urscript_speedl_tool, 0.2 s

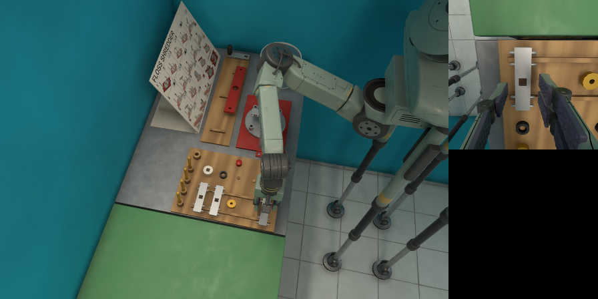R 133 1142 516, 0 100 0, -98 0 21, 42. Base. Camera 2009, 0 84 54, 100 0 0

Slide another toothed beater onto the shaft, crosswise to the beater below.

speedl(in_tool([0.005, -0.001, 0.002, 0.00, 0.00, 0.00]), a=5)
rq_move(167)
set_base([0.000, 0.000, 0.00])
